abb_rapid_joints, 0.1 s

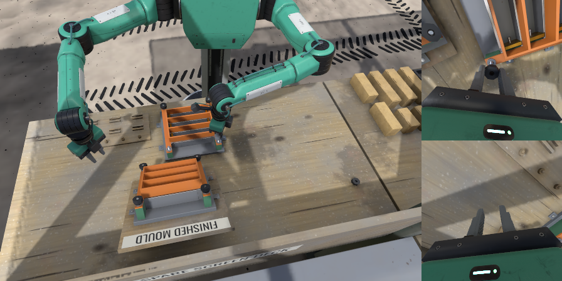R joints 97 48 -101 63 -83 86 -41, 720 -458 116, 0 0 -100, -83 56 0, 31. L joints 96 14 -98 83 97 -85 138, 622 -8 114, 0 0 -100, -94 34 0, 27. Torso joints 597. Base. Camera 1188 -58 953, -54 2 -84, 1 100 1
T_ROB_R: MoveAbsJ [96.6,47.8,-100.5,63.4,-83.4,86.4,-40.7], vmax, fine, tool0;
T_ROB_R: g_MoveTo 30.9;
T_ROB_L: MoveAbsJ [96.3,14.0,-97.7,82.8,96.7,-84.7,138.3], vmax, fine, tool0;
T_ROB_L: g_MoveTo 26.8;
Set_torso [597.2];
Set_base [0.0,0.0,0.0];

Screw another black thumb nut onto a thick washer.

T_ROB_L: MoveAbsJ [95.6,13.9,-98.3,82.9,95.7,-83.9,140.5], vmax, fine, tool0;
T_ROB_L: g_MoveTo 0.0;
Set_base [-0.1,0.0,0.0];
